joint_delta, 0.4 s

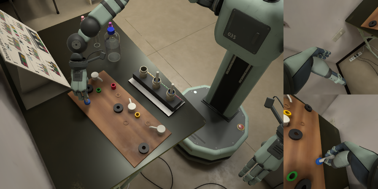R joints 109 35 36 56 14 -39 -82, 654 -297 85, 1 -1 -100, 71 70 0, 4, tips 13 31 105, 20 46 106, 5 49 105, -8 34 52. L joints 151 55 43 120 60 1 -31, 487 281 215, 0 0 -100, -100 0 0, 81, tips 13 10 103, 18 -89 104, 3 -89 105, -11 -90 102. Torso joints 631. Base. Camera 845 208 827, -39 -40 -83, -73 69 1

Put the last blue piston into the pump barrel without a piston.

R681644492842607658484496t501505498i500497499m500499499r500501499 L499500500499499500499500 B500500500
